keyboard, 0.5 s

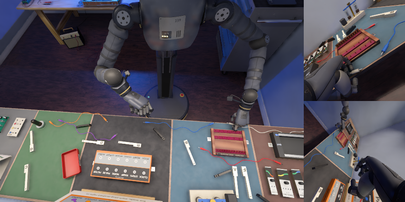R -90 655 268, -3 88 -47, 97 -9 -22, 15, tips 17 26 107, 17 68 108, 6 44 74, -10 40 66, -21 39 60. L 458 950 314, -9 100 1, 13 1 99, 14, tips 17 -27 105, 18 -67 106, 6 -43 69, -10 -41 62, -21 -40 56. Base. Camera 944, -5 88 46, 100 6 0

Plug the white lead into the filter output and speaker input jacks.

L> a1 s6 x7 thumb 0 -4 2 index 0 5 3 middle 0 0 6 ring 0 0 6 little -1 2 5
